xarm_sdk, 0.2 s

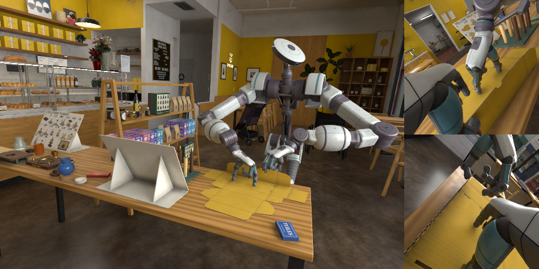R 698 -36 21, 15 1 -99, -2 100 1, 69, tips 21 -4 153, 20 116 155, 8 54 82. L 623 81 74, 14 -15 -98, -89 42 -20, 34, tips 24 -21 138, 24 -96 141, 8 -54 93. Base. Camera 1881 375 530, -84 -49 -21, -51 86 4
right.set_servo_cartesian([697.7, -36.2, 21.4, 179.6, 8.5, -179.0])
right.set_gripper_position(492)
right.move_thumb(20.7, -3.9, 152.7)
right.move_index(20.3, 116.3, 154.9)
right.move_middle(8.5, 54.4, 81.6)
left.set_servo_cartesian([622.9, 81.4, 73.6, -168.7, -4.1, -116.3])
left.set_gripper_position(240)
left.move_thumb(23.6, -21.1, 138.4)
left.move_index(23.6, -95.7, 140.6)
left.move_middle(8.5, -54.4, 93.0)
base.move(0.0, 0.0, 0.0)

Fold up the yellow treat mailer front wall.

right.set_servo_cartesian([698.5, -37.7, 1.4, 180.0, 8.1, -179.0])
right.set_gripper_position(383)
right.move_thumb(21.7, 0.1, 153.7)
right.move_index(21.4, 115.3, 154.7)
right.move_middle(8.5, 54.4, 85.6)
left.set_servo_cartesian([651.6, 86.7, 71.8, -168.2, -7.4, -109.4])
left.set_gripper_position(230)
left.move_thumb(21.6, -23.1, 137.4)
left.move_index(23.6, -95.9, 140.6)
left.move_middle(8.3, -54.3, 92.6)
base.move(0.0, 0.1, 0.0)
